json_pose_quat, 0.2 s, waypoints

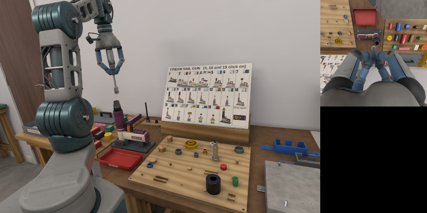R 540 146 358, 0 -1 -100, 77 63 -1, 4, tips 0 -11 157, 11 0 157, 0 12 157, -11 0 157. Base. Camera -156 -351 446, 88 37 -31, 35 -93 -11
{"arm": {"position": [0.540, 0.146, 0.358], "rotation": [0.001, 0.427, 0.904, -0.004], "gripper": 0.004, "thumb": [0.000, -0.011, 0.157], "index": [0.011, 0.000, 0.157], "middle": [0.000, 0.012, 0.157], "ring": [-0.011, 0.000, 0.157]}, "base": [0.000, 0.000, 0.000]}

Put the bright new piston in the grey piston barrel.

{"arm": {"position": [0.542, 0.161, 0.351], "rotation": [0.001, 0.427, 0.904, -0.001], "gripper": 0.000, "thumb": [0.000, -0.001, 0.152], "index": [-0.003, 0.000, 0.149], "middle": [0.000, -0.003, 0.149], "ring": [0.003, 0.000, 0.149]}}
